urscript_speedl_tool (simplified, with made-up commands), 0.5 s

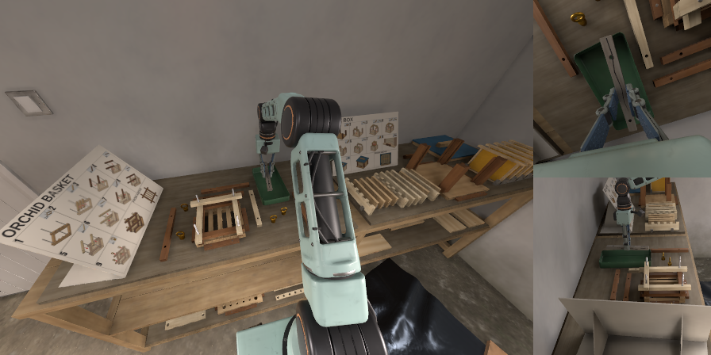R 2 514 652, 0 100 -2, -99 -1 -12, 19. Base. Camera 630, 0 64 77, 100 0 0

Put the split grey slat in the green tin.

speedl(in_tool([-0.023, -0.019, 0.060, 0.00, 0.00, -0.24]), a=5)
rq_move(255)
set_base([0.000, 0.000, 0.000])
